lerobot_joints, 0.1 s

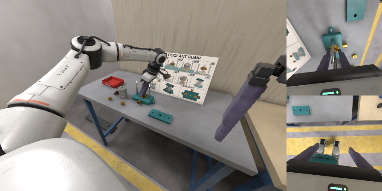R joints 125 24 -80 103 -52 104 -93, 318 -61 242, 0 0 -100, 0 -100 0, 128. L joints -66 143 57 70 98 -92 -54, 550 394 55, -6 34 -94, -98 -18 0, 35. Torso joints 280. Base. Camera 138 56 406, 64 52 -57, 63 -78 0
{"right_j1.pos": 125.2, "right_j2.pos": 23.6, "right_j3.pos": -79.9, "right_j4.pos": 102.6, "right_j5.pos": -52.0, "right_j6.pos": 104.3, "right_j7.pos": -93.1, "right_grip.pos": 100, "left_j1.pos": -65.7, "left_j2.pos": 142.8, "left_j3.pos": 56.5, "left_j4.pos": 69.8, "left_j5.pos": 98.3, "left_j6.pos": -92.4, "left_j7.pos": -54.0, "left_grip.pos": 27, "t1.pos": 279.6, "forward.pos": 0.0, "left.pos": 0.0, "turn_left.pos": 0.0}

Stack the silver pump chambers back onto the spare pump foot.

{"right_j1.pos": 125.2, "right_j2.pos": 23.6, "right_j3.pos": -79.9, "right_j4.pos": 102.6, "right_j5.pos": -52.0, "right_j6.pos": 104.3, "right_j7.pos": -93.1, "right_grip.pos": 100, "left_j1.pos": -65.1, "left_j2.pos": 142.9, "left_j3.pos": 56.6, "left_j4.pos": 69.6, "left_j5.pos": 98.5, "left_j6.pos": -93.0, "left_j7.pos": -54.3, "left_grip.pos": 27, "t1.pos": 279.7, "forward.pos": 0.0, "left.pos": 0.0, "turn_left.pos": 0.0}
